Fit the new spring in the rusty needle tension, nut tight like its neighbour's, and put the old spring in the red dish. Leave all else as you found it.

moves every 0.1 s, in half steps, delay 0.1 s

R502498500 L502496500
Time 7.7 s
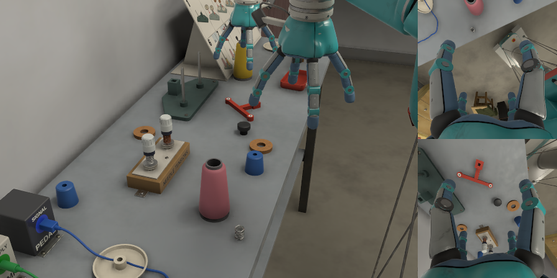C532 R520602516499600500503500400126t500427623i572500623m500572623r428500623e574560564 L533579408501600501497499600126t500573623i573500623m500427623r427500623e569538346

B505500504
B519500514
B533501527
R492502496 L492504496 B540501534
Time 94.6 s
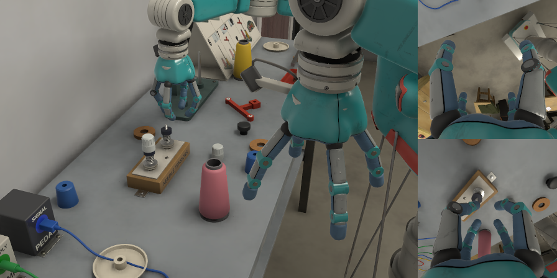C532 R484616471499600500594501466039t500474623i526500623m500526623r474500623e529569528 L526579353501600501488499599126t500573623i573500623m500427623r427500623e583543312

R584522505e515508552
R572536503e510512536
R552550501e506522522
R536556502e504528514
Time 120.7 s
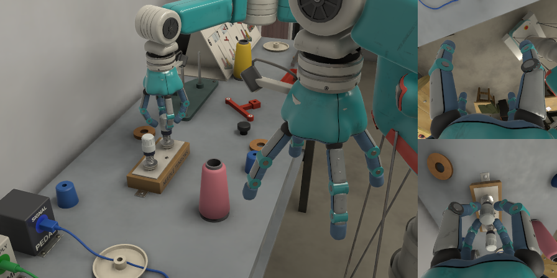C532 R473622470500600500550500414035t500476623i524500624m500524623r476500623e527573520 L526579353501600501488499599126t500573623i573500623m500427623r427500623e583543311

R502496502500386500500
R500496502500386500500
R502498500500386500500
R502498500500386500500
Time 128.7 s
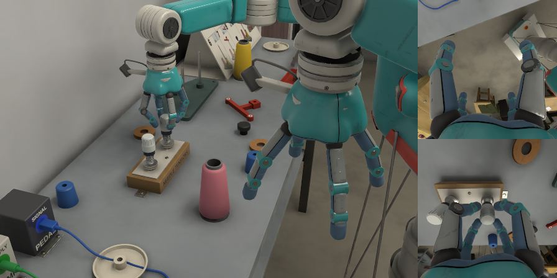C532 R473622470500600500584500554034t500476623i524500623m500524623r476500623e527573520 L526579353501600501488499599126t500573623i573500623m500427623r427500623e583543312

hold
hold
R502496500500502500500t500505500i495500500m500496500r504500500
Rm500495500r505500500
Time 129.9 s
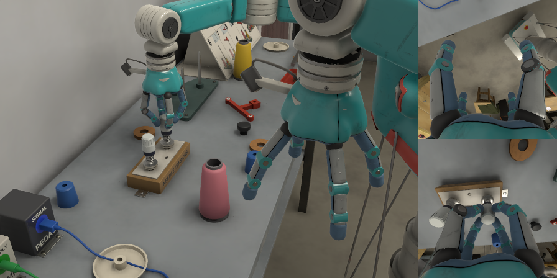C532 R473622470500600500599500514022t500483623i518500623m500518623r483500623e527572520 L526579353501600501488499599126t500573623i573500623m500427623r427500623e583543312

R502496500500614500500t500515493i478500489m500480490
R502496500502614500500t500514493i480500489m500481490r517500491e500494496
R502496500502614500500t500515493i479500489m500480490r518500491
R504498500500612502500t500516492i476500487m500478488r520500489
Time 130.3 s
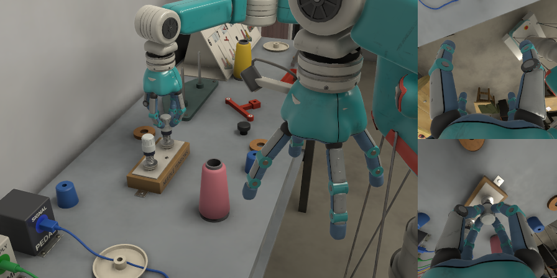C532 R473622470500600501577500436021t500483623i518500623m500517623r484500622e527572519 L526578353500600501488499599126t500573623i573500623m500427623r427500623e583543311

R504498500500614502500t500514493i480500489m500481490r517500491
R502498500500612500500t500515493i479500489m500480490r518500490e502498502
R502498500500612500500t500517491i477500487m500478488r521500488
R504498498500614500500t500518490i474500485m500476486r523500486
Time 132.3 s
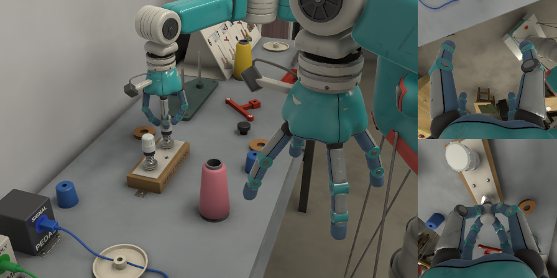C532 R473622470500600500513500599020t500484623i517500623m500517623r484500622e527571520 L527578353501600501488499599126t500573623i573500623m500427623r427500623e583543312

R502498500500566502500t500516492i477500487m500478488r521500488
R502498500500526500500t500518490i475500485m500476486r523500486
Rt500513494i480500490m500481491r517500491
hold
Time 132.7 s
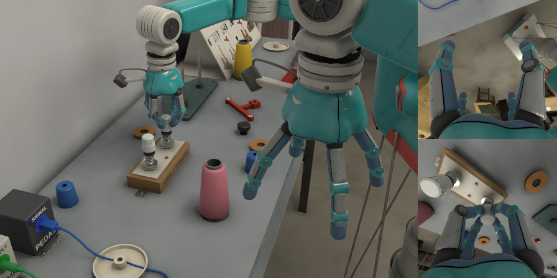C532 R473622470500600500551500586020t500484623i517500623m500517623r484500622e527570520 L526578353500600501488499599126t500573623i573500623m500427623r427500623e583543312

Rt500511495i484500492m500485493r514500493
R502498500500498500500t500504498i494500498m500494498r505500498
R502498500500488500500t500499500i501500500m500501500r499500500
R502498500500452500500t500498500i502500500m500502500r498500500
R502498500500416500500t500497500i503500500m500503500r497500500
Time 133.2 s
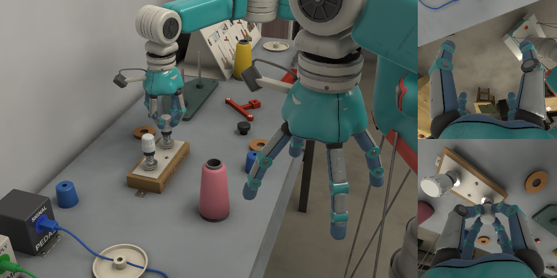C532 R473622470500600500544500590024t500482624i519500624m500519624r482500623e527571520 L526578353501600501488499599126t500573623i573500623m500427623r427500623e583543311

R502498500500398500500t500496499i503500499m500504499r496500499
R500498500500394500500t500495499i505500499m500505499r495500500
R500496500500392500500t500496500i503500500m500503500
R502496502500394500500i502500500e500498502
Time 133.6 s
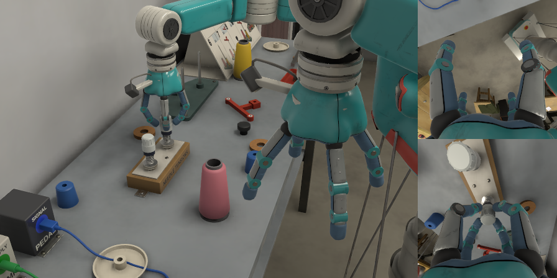C532 R473622470500600500472500596032t500477623i523500623m500523623r478500622e527572519 L526579353501600501488499599126t500573623i573500623m500427623r427500623e583543312

R502498502498392500500
R502496500498392500500
R502496500500392500500
R502498500500392500500e498494496
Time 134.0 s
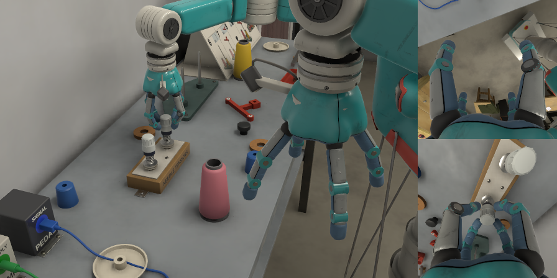C532 R473622470499600500412500548035t500476623i524500623m500524623r477500623e527572520 L526578353501600501488499599126t500573623i573500623m500427623r427500623e583543312

R502498500500392498500
R500496502500394500500
R502496500500392500500
R502496500500392500500
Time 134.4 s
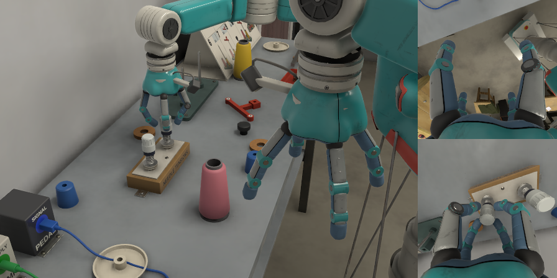C532 R473622470500600500404500471035t500476623i524500623m500524623r477500623e527572520 L526578353500600501488499599126t500573623i573500623m500427623r427500623e583543312

R502498500500392500500
R502498500500392500500e500498500
R502496500500392500500
R502496500500394500500
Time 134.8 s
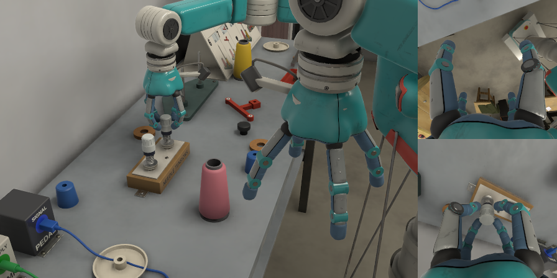C532 R473622470500600500454500411035t500476623i524500623m500524623r477500623e527572520 L526578353501600501488499599126t500573623i573500623m500427623r427500623e583543312

R502498500500394498500
R500498500500392498500
R502496500498392500500e500494502
R502496502498394500500
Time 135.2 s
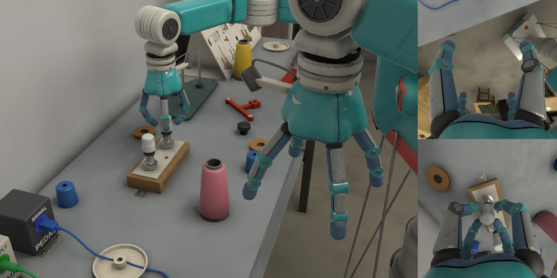C532 R473622470500600500530500405035t500476623i524500623m500524623r477500623e527572520 L526579353501600501488499599126t500573623i573500623m500427623r427500623e583543311

R502496502500392500500
R502498500500392500500
R502498498500392500500
R502496500500400500500
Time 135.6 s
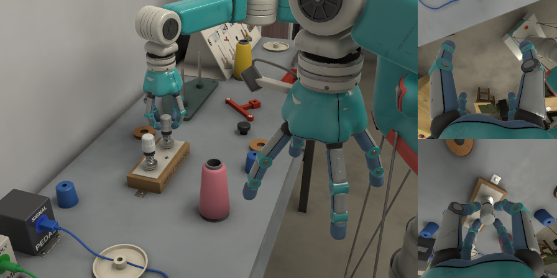C532 R473622470500600500589500454035t500476623i524500623m500524623r477500623e527573519 L526579353501600501488499599126t500573623i573500623m500427623r427500623e583543312

R502496502500436500500
hold
hold
hold
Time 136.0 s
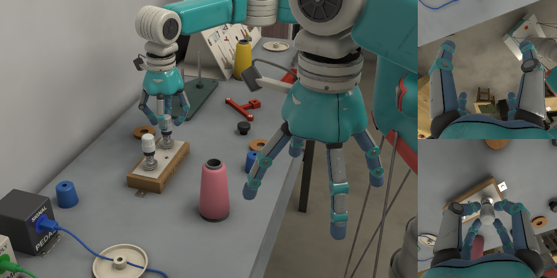C532 R473622470500600500600500491035t500476623i524500623m500524623r477500623e527573520 L526578353501600501488499599126t500573623i573500623m500427623r427500623e583543312

Rt500505500i495500500m500495500r504500501
R502496500500502500500
R502498500500504500500t500505500i495500500m500494500r505500500
Rt500505500i495500500m500494500r506500500
R502498500500506500500i495500500m500494500r506500500
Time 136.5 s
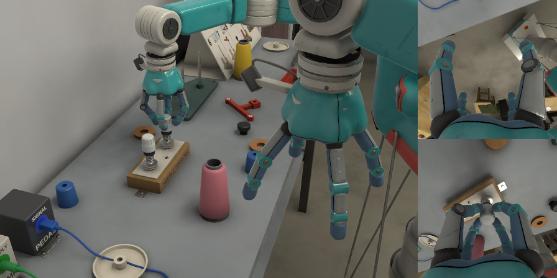C532 R473622470500600500599500489025t500481623i519500623m500519624r480500624e527573520 L526578353501600501488499599126t500573623i573500623m500427623r427500623e583543312

R502496500500514500500t500502499i498500499m500498499r502500499
R502498500500548500500t500509495i488500493m500487493r512500493e500494500
R502498500500582502500t500516491i477500487m500477486r523500486
R502496500500600502500t500521488i472500482m500471481r528500482
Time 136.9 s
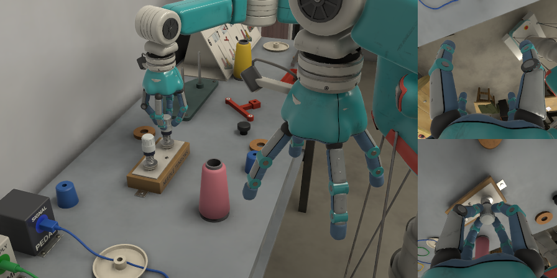C532 R473622470500600500594500465022t500482623i518500623m500517623r483500623e527572520 L526579353501600501488499599126t500573623i573500623m500427623r427500623e583543312

R502496500500604500500m500472482
R502496500500604500500
R502496500500604500500e500496500
R502496500500604500500
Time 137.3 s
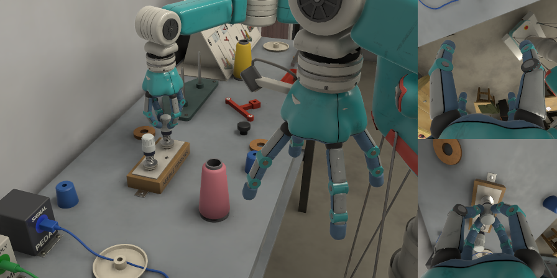C532 R473623470500600500544500410020t500483623i517500622m500516623r483500623e527573520 L526578353501600501488499599126t500573623i573500623m500427623r427500623e583543312

R502494500502604500500
R502494500502604500500
R502496500500602502500e500496502
R502494500500604502500
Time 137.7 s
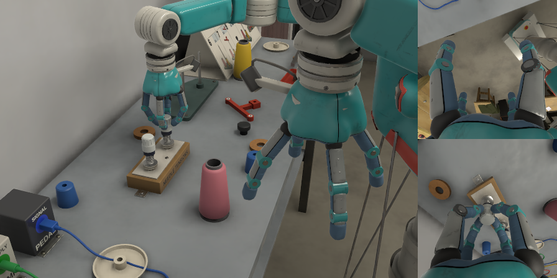C532 R473623470500600500470500404020t500483623i517500622m500516623r483500623e527572520 L526579353501600501488499599126t500573623i573500623m500427623r427500623e583543312

R502494500500604500500
R502496500500604500500
R502494500500604502500e498496498
R502494500500604500500
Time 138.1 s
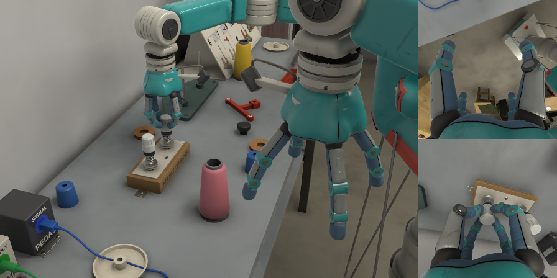C532 R473623470500600500413500452020t500483623i517500622m500516623r483500623e527572520 L526578353501600501488499599126t500573623i573500623m500427623r427500623e583543312

R502494500500602500500
R502494500500604500500
R502494498502604502500e502492500
R502494498502606502500
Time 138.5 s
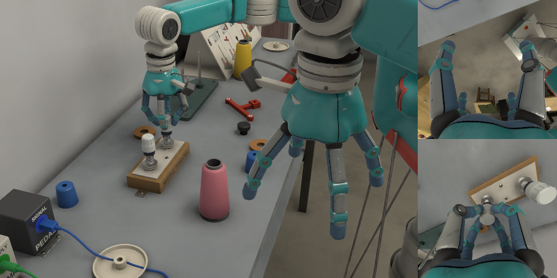C532 R473623471500600500403500524020t500483623i517500622m500516623r483500623e527572520 L526579353501600501488499599126t500573623i573500623m500427623r427500623e583543311

R502494498500606500500
R502494500500606500500
R502494498500604502500
R502494498500594502500e498494498
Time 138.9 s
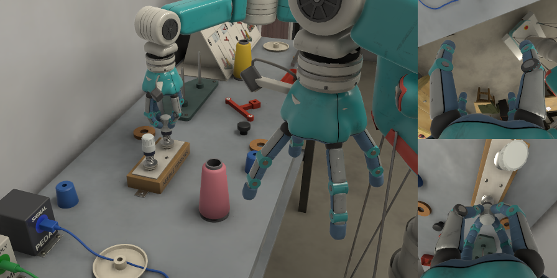C532 R473623471500600500446500584020t500483623i517500622m500516623r483500623e527572520 L526579353501600501488499599126t500573623i573500623m500427623r427500623e583543311

R502494498500584500500
R502494498500568500500
R502494498500554500500
R502494498500534500500
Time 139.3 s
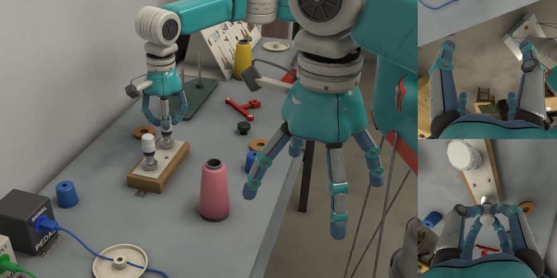C532 R473623471500600500497500600020t500483623i517500622m500517623r483500623e527571520 L526578353501600501488499599126t500573623i573500623m500427623r427500623e583543312

hold
hold
Rt500515492i479500489m500478488r521500488
Rt500505498i493500497m500492497r508500497
Rt500499500i501500500m500501500r499500500
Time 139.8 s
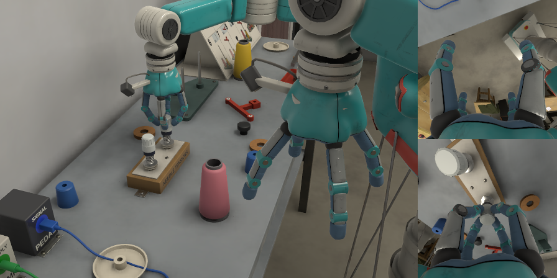C532 R473623470500600500505500600021t500483623i517500623m500517623r483500623e527571519 L526578353501600501488499599126t500573623i573500623m500427623r427500623e583543312

Rt500498500i502500500m500502500r498500500
R502496500t500497499i503500499m500502499r497500499
Rt500496499i504500499m500503499r497500499
Rt500488500i512500500m500512499r488500500
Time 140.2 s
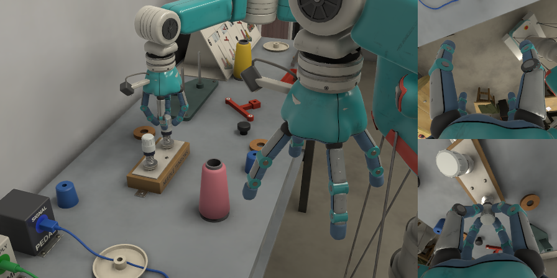C532 R473622470500600500507500600027t500480622i520500622m500520623r480500623e527571519 L526579353501600501488499599126t500573623i573500623m500427623r427500623e583543312

Rt500481501i520500501m500520500r481500501
Rt500482501i519500501m500519500r481500501
Rr487500500
hold
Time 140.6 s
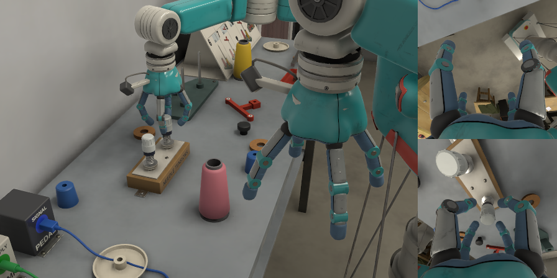C532 R473622470500600500507500600063t500462623i538500623m500538623r463500624e527571519 L526579353501600501488499599126t500573623i573500623m500427623r427500623e583543312

hold
hold
R502496500
R502492500
R502478500500498502500
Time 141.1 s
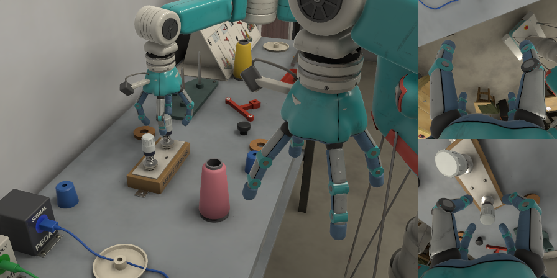C532 R473622470500600500507500600070t500459623i542500623m500542623r458500623e527571519 L526579353501600501488499599126t500573623i573500623m500427623r427500623e583543312

R502462500500494502500
R508448500500492500500
R516440500500492500500
R534436502500492500500
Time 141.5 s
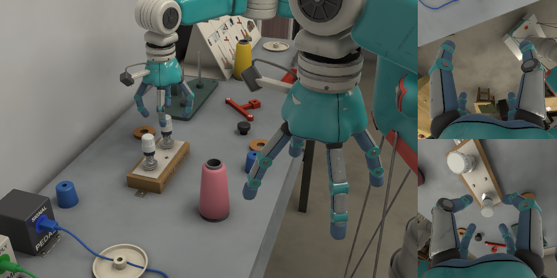C532 R474614470500600500503500600070t500459623i542500623m500542623r458500623e527567520 L526579353501600501488499599126t500573623i573500623m500427623r427500623e583543312

R550438503500494500500e512464536
R560446503500494500500
R560456501500492500500
R550468501500492498500
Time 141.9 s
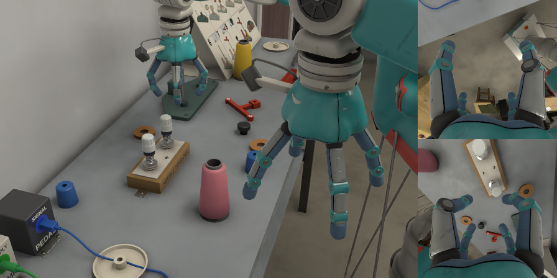C532 R485602471499600500498500600070t500459623i542500623m500542623r458500623e530560528 L527578353500600501488499599126t500573623i573500623m500427623r427500623e583543312

R536476502500492498500
R520486500
R508494500
hold
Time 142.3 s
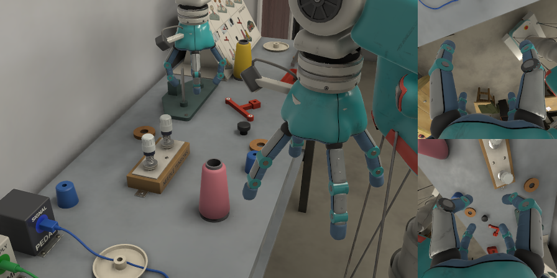C532 R491599471500600500493500600070t500459623i542500623m500542623r458500623e531559530 L527578353501600501488499599126t500573623i573500623m500427623r427500623e583543312

hold
hold
hold
hold
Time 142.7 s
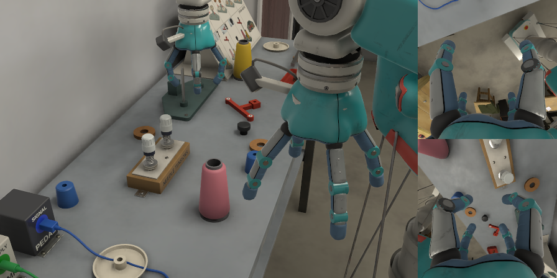C532 R491599471500600500493500600070t500459623i542500623m500542623r458500623e531559530 L526579353501600501488499599126t500573623i573500623m500427623r427500623e583543312

hold
hold
hold
hold
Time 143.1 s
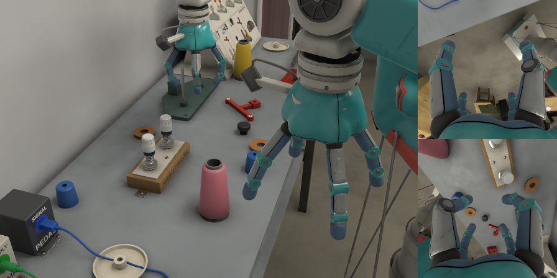C532 R491599471500600500493500600070t500459623i542500623m500542623r458500623e531559530 L526578353501600501488499599126t500573623i573500623m500427623r427500623e583543312

done
